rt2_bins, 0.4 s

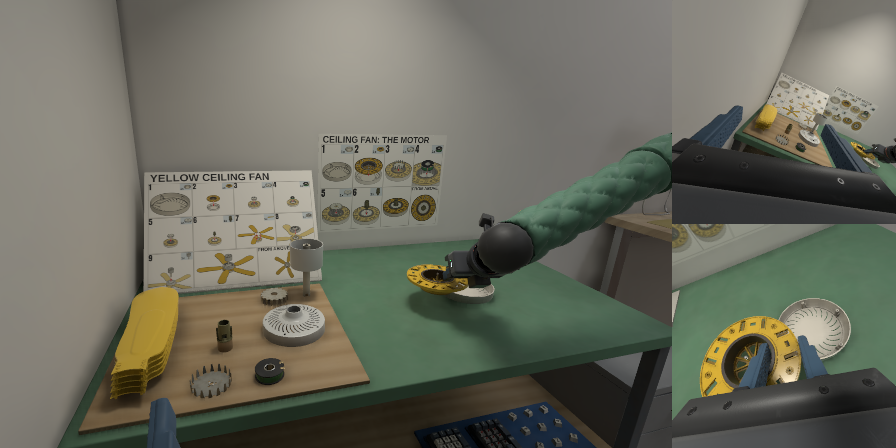R 602 -456 71, 60 -52 -62, -66 -75 -1, 39. L 508 285 213, 91 -41 8, -42 -89 20, 110. Base. Camera 277 292 416, 66 -69 -29, -72 -69 3

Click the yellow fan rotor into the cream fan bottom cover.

0 120 83 124 128 128 128 199 128 128 128 128 128 128 0 128 128 128
